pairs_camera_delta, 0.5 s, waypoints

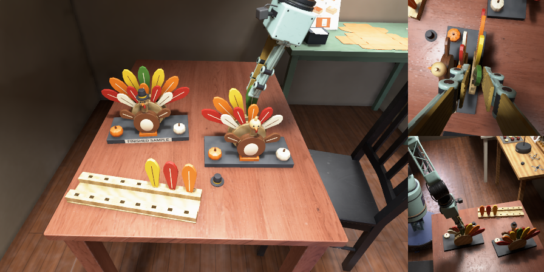R 157 -149 751, -28 73 63, -1 -66 76, 24. Base. Camera 616, 2 -76 -65

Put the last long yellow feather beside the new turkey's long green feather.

position x=-44 y=-13 z=-56 rotation rx=-0.2 ry=+1.1 rz=+0.8 grip=+3 | base forward=+0 left=+0 turn_left=+0.0
